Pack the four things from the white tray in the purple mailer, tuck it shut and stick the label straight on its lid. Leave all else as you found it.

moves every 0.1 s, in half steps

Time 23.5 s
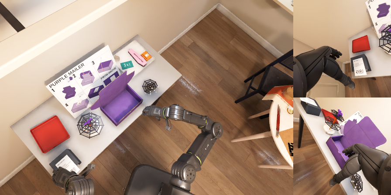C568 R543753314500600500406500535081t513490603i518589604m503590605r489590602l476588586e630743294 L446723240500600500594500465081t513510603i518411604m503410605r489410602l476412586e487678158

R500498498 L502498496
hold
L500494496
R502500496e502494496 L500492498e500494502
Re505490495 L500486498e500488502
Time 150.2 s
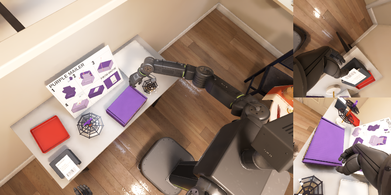C568 R521761368519598509412521458016t512525604i518553605m503554605r489554602l477556592e603698356 L445776219431518570488402513020t513477604i517444605m503444606r490443602l477442592e515689167

L513506580502498500500
L510504556
L508502535
hold
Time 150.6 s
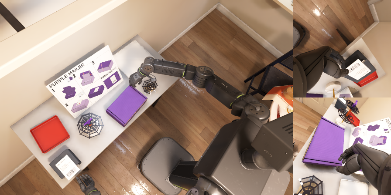C568 R521761368519598509412521458016t512525604i518553605m503554605r489554602l477556592e603698356 L446777231430517569488402512020t513477604i517444605m503444606r490443602l477442592e515694170

hold
hold
L504498500
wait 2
L496506504
L485514508
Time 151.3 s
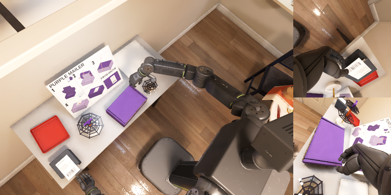C568 R522761368519598509412521458016t512525604i518553605m503554605r489554602l477556592e603698356 L446778232430517569488402512020t513477604i517444605m503444606r490443602l477442592e515695171

L474516519
L467512526
L473504527
L482500520
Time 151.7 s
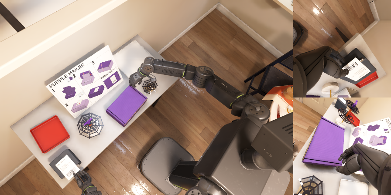C568 R521761368519598509412521458016t512525604i518553605m503554605r489554602l477556592e603698356 L440781235430517570488401512020t513477604i517444605m503444606r490443602l477442592e510696178

L492498513
hold
hold
hold
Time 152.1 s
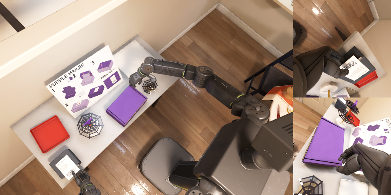C568 R522761368519598509412521458016t512525604i518553605m503554605r489554602l477556592e603698356 L439781237430517569488401512020t513477604i517444605m503444606r490443602l477442592e509696180

hold
Rt500494500i500506500m500506500r500506500l500506500 Lt500496500i500504500m500506500r500505500l500506500
Rt500489500i500512500m500511500r500510500l500511500
Rt500484500i500517500m500516500r500516500l500516500 Lt500496500i500504500m500506499l500506500
Rt500482500i500518500m500518500r500518500l500514500 Lt500496500i500504500m500506499r500505500l500506500
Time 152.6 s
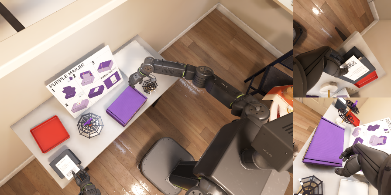C568 R521761368519598509412521458035t512516605i518564606m503564605r489563603l477566592e603698356 L439781237430517569488402512012t513474604i517448605m503449605r490448602l476448592e509696180

Rt500486500r500514500l501510499 Lt500496500i500504500m500506500r500505500l500506500
Lt500496500i500504500l501506500
Rl500504499 Lt500496500i500504500m500505500r500505500l501505500
Lt500496500i500504500m500504500r500505500
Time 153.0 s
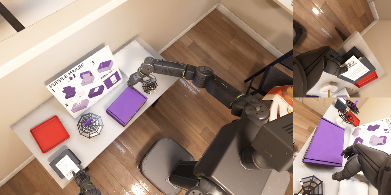C568 R521761368519598509412521458061t512502605i518576606m503576605r489576603l477576591e603698356 L439781237430517569488402512004t513470604i517452605m503455606r490452602l477454592e509696180

Lt500496500i500505500r500505500
Lt500495500i500505500
Lt500497499i500501499m500502499r500505500l500503500
Lt500493497i500502498m501503498
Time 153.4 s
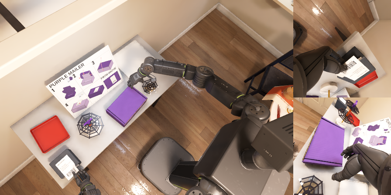C568 R522760368519598509412521458062t512502604i518576606m503576605r489577603l477577591e603698356 L439781237430517569488402512000t513467605i517457606m503457606r490458602l477457592e509696180

R504498498500496500500 L502492500t501492497i500502498
R510498497500490500500 L504482500t501490497i500504499m501505498r500502500l500502499
R515498496500486500500 L504466500
R515498494500484500500 L502450500t501490497i500505499m500506498
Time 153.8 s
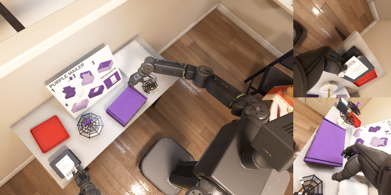C568 R522760367519598510414521454062t512502604i518576606m503576605r489577603l477577591e603698356 L439778237430517569488402512000t513466605i518457605m504457606r490462602l477460591e509694179

R513498495500488500500 L505434505t501490496e499460476
L513424510500498498500t501489496i499506498
L536420522500498496500t500488495i499506497
L564422540501498494500
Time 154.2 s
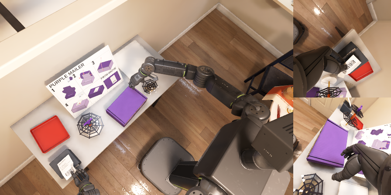C568 R523760367518598511416521450062t512502604i518576606m503576605r489577603l477577591e604698356 L440767238430518569486402512000t513466604i517457605m504458606r490462602l477460591e509687173

L588424553501498492500
L602426558501498490500
L606428559501498490500
L608430559501498490500
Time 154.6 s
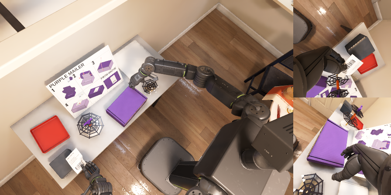C568 R524760367518598511416521450062t512502604i518576606m503576605r489577603l477577591e604698356 L455754248429522567481403512000t513465604i518456605m503458606r490462602l477460591e512681168

L608432561501498490500
L605432563501498488500
L605436569499498488500
L604442577497498488500
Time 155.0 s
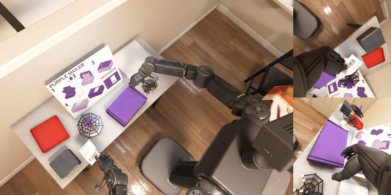C568 R524760367518598511416521450062t512502604i518576606m503576605r489577603l477577591e604698356 L473743258430527566474404511000t513465604i518456605m503458606r490462602l477460591e511679168

L601452586497498490500
R502500500 L595464596495498489500
L588478605493496491500
L579488614489496493500e466584633
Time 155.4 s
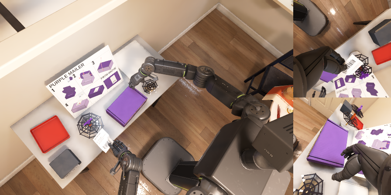C568 R523761367518598511416521450062t512502604i518576606m503576605r489577603l477577591e604698356 L489737274431533564468406514000t513465604i518456605m503458606r490462602l477460591e507689179

L572502619487496492500e466566651
L566510623487498492500e467534663
L560520624487498494500t500489496m500506497e466498671
L558526622484498496500e473474674
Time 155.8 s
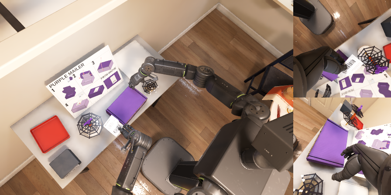C568 R523761367518598511416521450062t512502604i518576606m503576605r489577603l477577591e604698356 L500739295431541560463409520000t513465604i518456605m503458606r490462602l477460591e501697206

L556532619484498496500e487462674
L557536615484498496500e504460668
L557542614484498496500e521460662
L557548612484498496500e539460660
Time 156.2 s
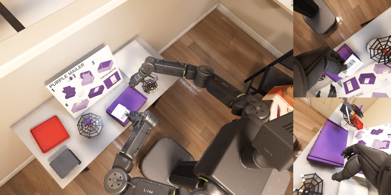C568 R524761367518598511416521450062t512502604i518576606m503576605r489577603l477577591e604698356 L509746315431548555461412528000t513465604i518456605m502459605r490462602l477460591e500691235

L554550603486498498500e551462647
L550548590488500499500e559468628
L540538569492500499500e555480597
L527526545494500497500e541492561
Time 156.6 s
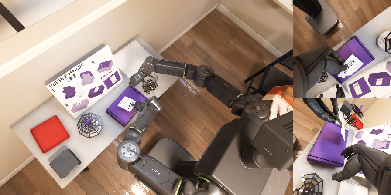C568 R524761367518598511416521450062t512502604i518576606m503576605r489577603l477577591e604698356 L517754332430552550461415534000t513465604i518456605m502459605r490462602l477460591e509686258

L515514524
L507506507
hold
hold
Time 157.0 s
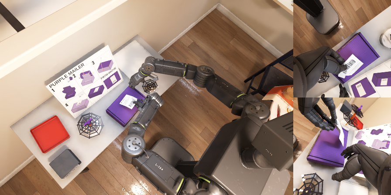C568 R524761367518598511416521450062t512502604i518576606m503576605r489577603l477577591e604698356 L518756335431553549460415535000t513465604i518456605m502459605r490462602l477460591e512686262

hold
hold
hold
R500498496 L498500496
R501496494 L496500496
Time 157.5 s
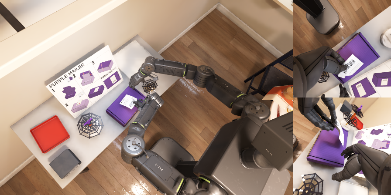C568 R524761367518598511416521450062t512502604i518576606m503576605r489577603l477577591e604698356 L518756335431553549460416535000t513465604i518456605m502459605r490462602l477460591e512686262

hold
hold
R500498496 L500498496
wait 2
L498508498498502502500
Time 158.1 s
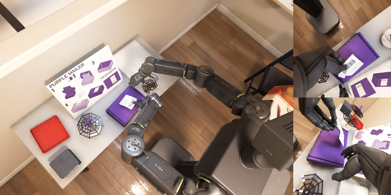C568 R523760367518598511416521450062t512502604i518576606m503576605r489577603l477577591e604698356 L518756335431553549460416535000t513465604i518456605m502459605r490462602l477460591e512686262

L498520502496506502500
L496538504494510501500
L494552503494512499500t499489496m501506496
L496552502494510499500
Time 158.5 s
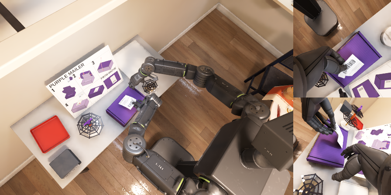C568 R523760367518598511416521450062t512502604i518576606m503576605r489577603l477577591e604698356 L517762336433554551462416540000t513465604i518456605m502459605r490462602l477460591e514688263

L500546496
L505536495
L507532491
L507526493
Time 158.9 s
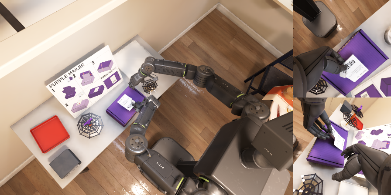C568 R523760367518598511416521450062t512502604i518576606m503576605r489577603l477577591e604698356 L517769335434556551463417542000t513465604i518456605m502460605r490462602l477460591e516693264

L507520493t498491497i500505499m502504498
L505512495t498493498i500504499
hold
Lt498493497m501504498
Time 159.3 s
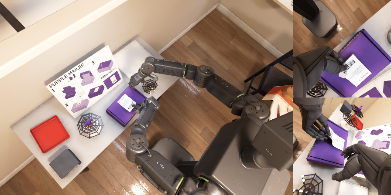C568 R523761367518598511416521450062t512502604i518576606m503576605r489577603l477577591e604698356 L518772335435556551463417542000t513466605i518456606m503460605r490462602l477460591e517694264

Lt498492497
hold
hold
R493500487 L500498496498498502500
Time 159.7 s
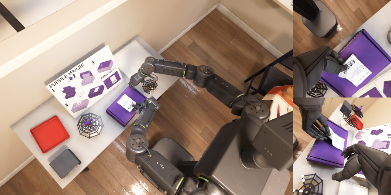C568 R523760367518598511416521450062t512502604i518576606m503576605r489577603l477577591e604698356 L518772335435556551463417542000t513466605i518456606m504459605r490462602l477460591e517694264

R483504476 L501498494496496504500
R463512457
R445518441
R432524427
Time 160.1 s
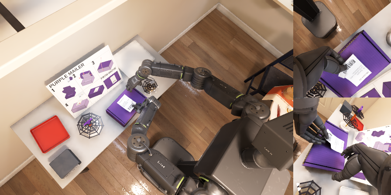C568 R518763361518598510416521450062t512502604i518576606m503576605r489577603l477577591e599699352 L518772334433556549463418543000t513466605i518456606m504459605r490462602l477460591e518694264

R432530426
R451542442
R474550465
R494548483
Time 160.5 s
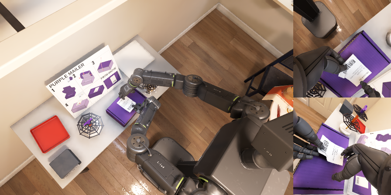C568 R509769351519598510416521450062t512502604i518576606m503576605r489577603l477577591e588701342 L518772334433556549463418543000t513466605i518456606m504459605r490462602l477460591e518694264

R501540492
R504528496
R504518496
R506512497
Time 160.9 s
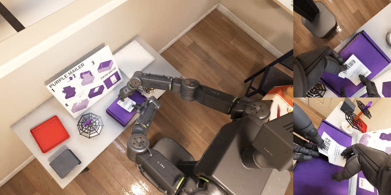C568 R508774351517598510416520450061t512502604i518575605m503575605r489577603l477577591e584701337 L518772334433556549463418543000t513466605i518456605m504459605r490462602l477460591e518694264

Ri499502500
R506510499m501502501 Lt499490496i499505498
Ri499503500m501503501 Lt499489495
Ri499504500 Lt499488495i499506497
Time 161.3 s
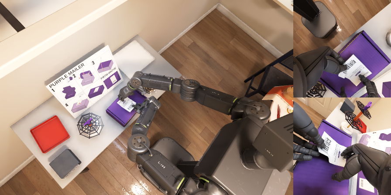C568 R508775351517598510416519449060t512502604i518574605m503575605r489577603l477577591e584701337 L518772334433556549463418543000t513466604i518456605m504459605r490462602l477460591e518694264

Rm501504501 Lm500505497
Ri499505500 Lt499494498i500503499m500503498
Rm501505501 L500496500t500500501i500500501m501500500
Ri499506499 L500494500t500501500i500499500m500499500r500499500l500499500
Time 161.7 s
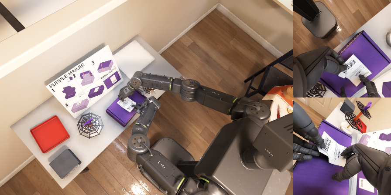C568 R508775351516598510416519449061t512502604i518575606m503575605r489577603l477577591e584701337 L518772334433556549463418543000t513466604i518456606m503459606r490462602l477460591e518694264

Rm501505501 L498492502t500502500i500498500m500498500r500498500l500498500
Rm501505501 L496492504t500502499i500495500m500498499r500497500l500497500
Ri499506499m501506501 Lt500503500i500495500m500497500r500496500l500496500
L500494500t500509499i500487499m500489500r500489500l499489500
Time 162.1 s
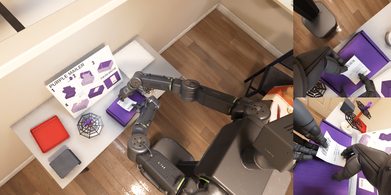C568 R508775351516598510416519450061t512502604i518576605m504575605r489577603l477577591e584701337 L518771335433556549463418543001t513469604i517456606m504456605r490459602l477457591e518694265

L507496495t499508500i500484499m500489500r500486500l500487500
Ri499505500m500507501 L511498491t499505500i500483497
L516500488i500494498r500493500l500494500
L522500482i500502500l500497500
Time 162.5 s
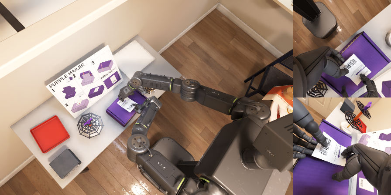C568 R508775351516598510416519450062t512502604i517577605m504576605r489577603l477577591e584701337 L519771334433555549463418543021t513476604i517439604m504445605r490446602l477445591e517694264

Rm500507501 L533498474i500506501
Rm500507501 L549494460
L569486448e491490495
Ri499503499m500508501 L576480440e491474505
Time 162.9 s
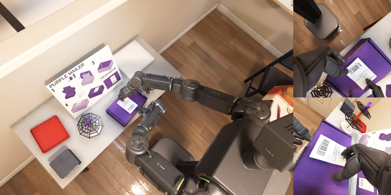C568 R508775351516598510416519449062t512502604i517578605m504576605r489577603l477577591e584701337 L528770328433555549464417543018t512476604i517445605m504445605r490445602l476443591e516693263

L573478442e496466514
L558482453e500466518
Ri500502500 L540488468e504472519
Rm499509501 L522492482e504480515
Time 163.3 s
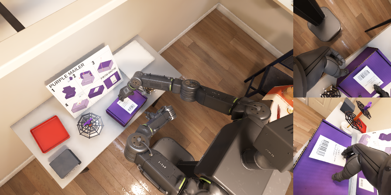C568 R508775351516598510416519450063t512502604i517578605m504576605r489577603l477577591e584701337 L538766320433555550464417543018t512476604i517445605m504445605r490445602l476443591e515688265

L509496491
Ri500501500
Ri501500500
hold
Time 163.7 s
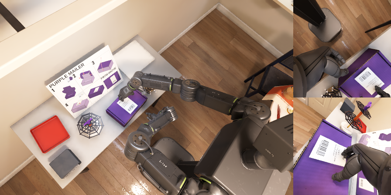C568 R508775351516598510416519450063t512502604i517578605m504576605r489577603l477577591e584701337 L540766319433555549463418543018t512476604i517445605m504445605r490445602l476443591e516687266

Rm499510501
Ri501499501
hold
Rm499511501 L498500500
L498502502
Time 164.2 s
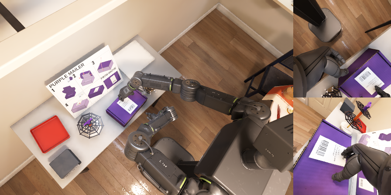C568 R508774351516598510416519450063t512502604i517578606m503576605r489577603l477577591e584701337 L540766319433556549463418543018t512476604i517445605m504445605r490445602l476443591e516687266

Ri501498500
Ri502498500
Rm499511501
hold
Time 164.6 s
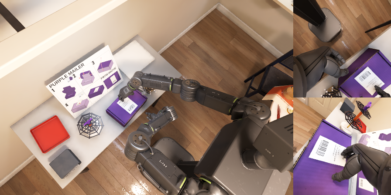C568 R508775351516598510416519450062t512502604i519577605m503576605r489577603l477577591e584701337 L540766319433556549463418543018t512476604i517445605m504445605r490445602l476443591e516687266

hold
R496508483500508496500i500499500
R487506472500516496500m499512501
R480504461500520496500i499500500
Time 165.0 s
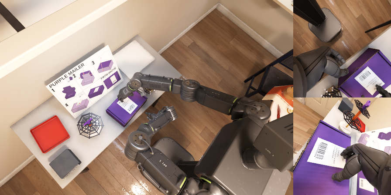C568 R507775349517598509413519454060t512502604i519575606m503574605r489577603l477577591e584702337 L540766319433556549463418543018t512476604i517445605m504445605r490445602l476443591e516687266

R481504459500520496500
R491506471500514498500m500515500
R503506490500508498500i500501500e504496502
R522506515m501515500
